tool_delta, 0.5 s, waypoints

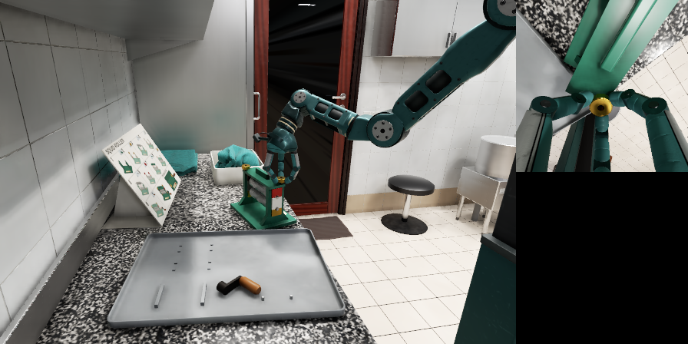R 76 352 942, 1 100 0, 88 -1 48, 23, tips 0 -21 152, 16 9 151, -17 10 151. Base. Camera 1358, 0 33 94, 100 -1 0

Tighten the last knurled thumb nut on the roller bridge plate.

R500499499501500590485t500518491i480488487m521487487 B500500500
